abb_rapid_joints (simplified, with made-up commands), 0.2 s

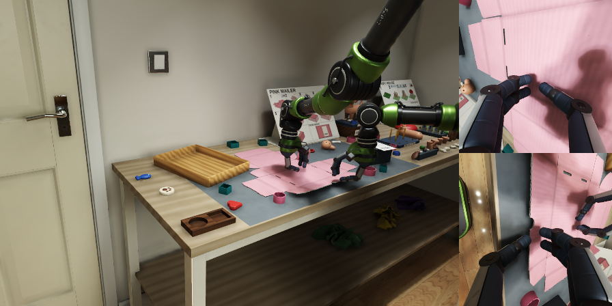R joints -37 -9 96 3 -93 25, 395 -20 847, 53 10 -84, 82 16 54, 13, tips 0 -16 145, 12 15 147, -12 15 147. L joints -18 27 44 -7 -74 -70, 573 -3 824, 0 -54 -84, 0 84 -54, 11, tips 0 14 144, 12 -14 146, -12 -14 146. Torso joints 764. Base. Camera -257 910 1277, 78 -54 -32, -56 -83 3
T_ROB_R: MoveAbsJ [-36.6,-9.0,95.6,2.9,-93.3,25.4], v10, fine, tool0;
T_ROB_R: g_MoveTo 13.1;
T_ROB_R: Set_thumb [0.0,-15.6,145.4];
T_ROB_R: Set_index [11.5,14.5,146.5];
T_ROB_R: Set_middle [-11.5,14.5,146.5];
T_ROB_L: MoveAbsJ [-18.2,27.4,44.5,-7.1,-74.4,-69.5], v10, fine, tool0;
T_ROB_L: g_MoveTo 11.4;
T_ROB_L: Set_thumb [0.0,14.3,144.3];
T_ROB_L: Set_index [11.5,-14.3,146.2];
T_ROB_L: Set_middle [-11.5,-14.3,146.2];
Set_torso [764.2];
Set_base [0.0,0.0,0.0];

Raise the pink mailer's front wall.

T_ROB_R: MoveAbsJ [-36.3,-8.7,95.3,3.0,-93.3,25.2], v10, fine, tool0;
T_ROB_R: g_MoveTo 13.3;
T_ROB_R: Set_thumb [0.0,-15.9,145.5];
T_ROB_R: Set_index [11.5,14.2,146.7];
T_ROB_R: Set_middle [-11.5,14.2,146.7];
T_ROB_L: MoveAbsJ [-18.2,28.6,40.7,-7.1,-71.7,-69.2], v80, fine, tool0;
T_ROB_L: g_MoveTo 42.2;
T_ROB_L: Set_thumb [0.0,44.6,150.1];
T_ROB_L: Set_index [11.5,-14.6,146.3];
T_ROB_L: Set_middle [-11.5,-14.6,146.3];
Set_torso [763.1];
Set_base [-0.1,0.0,0.0];
